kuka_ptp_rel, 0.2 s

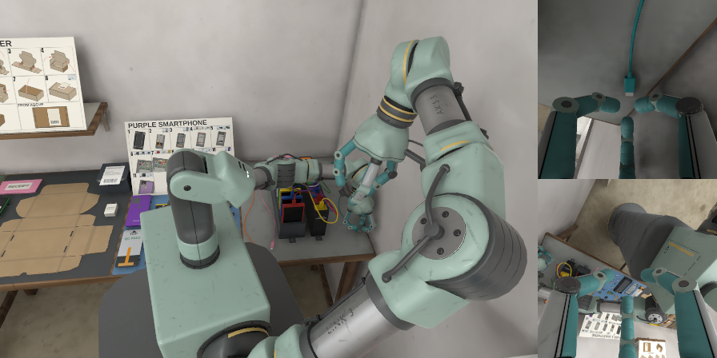R joints 144 10 -100 78 -73 133 29, 324 0 564, -25 3 -97, -96 11 26, 44, tips 0 -30 147, 26 15 147, -26 15 147. L joints 64 32 -64 52 -130 94 30, 630 282 29, 6 -24 -97, 72 68 -12, 22, tips 0 19 133, 16 -10 132, -16 -10 133. Torso joints 422. Base. Camera -3 -388 1002, 28 70 -66, 93 -36 2

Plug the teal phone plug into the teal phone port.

R: PTP_REL {A1 0.02, A2 0.02, A3 0.03, A4 0.06, A5 0.03, A6 -0.03, A7 0.06}
R: GRIP(43.6)
L: PTP_REL {A1 -0.54, A2 -1.00, A3 0.10, A4 -2.35, A5 0.37, A6 -1.35, A7 -0.97}
L: GRIP(21.5)
